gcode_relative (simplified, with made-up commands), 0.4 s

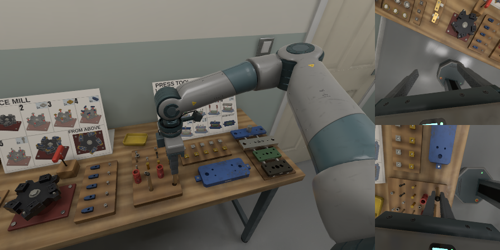R 512 -144 934, 0 0 -100, -99 14 0, 15. L 391 403 1125, -1 0 -100, 41 -91 0, 128. Base. Camera 135 -32 1421, 73 -31 -61, -39 -92 0

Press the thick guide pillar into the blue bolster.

T1 G91 G1 X-5.9 Y-79.0 Z15.9 A0.0 B0.0 C0.0 S0.2
T2 G91 G1 X-0.2 Y-0.5 Z0.2
